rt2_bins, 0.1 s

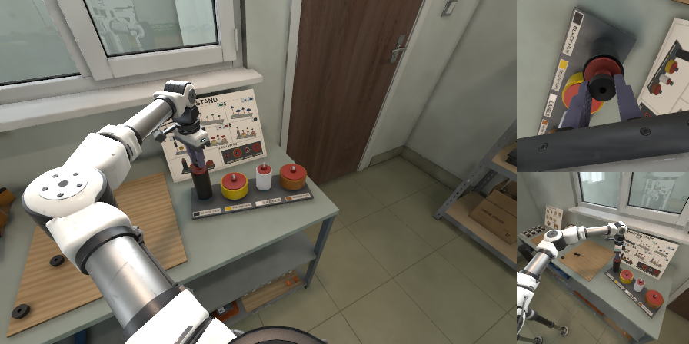R 771 323 188, 1 -2 -100, 47 88 -1, 29. Base. Camera 252 16 659, 72 15 -67, 20 -98 0

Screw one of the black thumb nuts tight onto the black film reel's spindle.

0 128 128 128 129 128 87 200 128 128 128
